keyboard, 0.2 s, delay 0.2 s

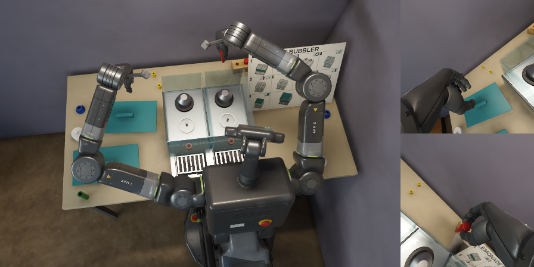R 96 1009 735, 9 99 -7, -28 9 96, 17, tips 15 31 125, 24 63 126, 7 62 126, -10 43 56, -22 42 51. L -261 1032 600, 1 100 -9, 8 -9 -99, 28, tips 15 -25 125, 21 -68 125, 4 -68 125, -12 -68 122, -28 -71 109. Base. Camera 1343, 1 93 36, 100 -1 0

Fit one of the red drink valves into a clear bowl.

R> a11 r16 s26 i1 q9 j1 x15
